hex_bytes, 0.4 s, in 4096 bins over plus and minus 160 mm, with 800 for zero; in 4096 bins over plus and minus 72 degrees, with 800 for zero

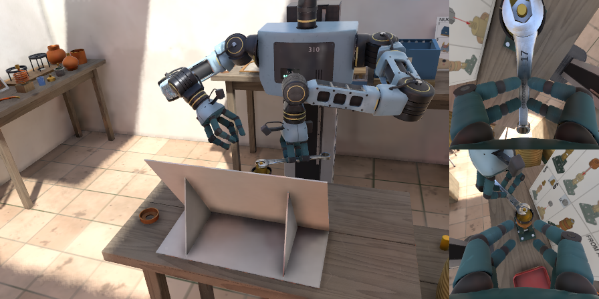R -20 506 945, 61 67 -43, -57 0 -82, 30, tips 19 -23 131, 19 23 131, -19 23 131, -19 -23 131. L 148 575 904, -1 100 0, -9 0 100, 8, tips 19 12 109, 19 -12 109, -19 -12 109, -19 11 109. Base. Camera 1503, -4 50 87, 100 9 0

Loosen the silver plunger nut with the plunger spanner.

800800800800800800BBF80080080080080080080080080080080080083193C8008097FC64DFFF800800800800800800800800800800800800800800800
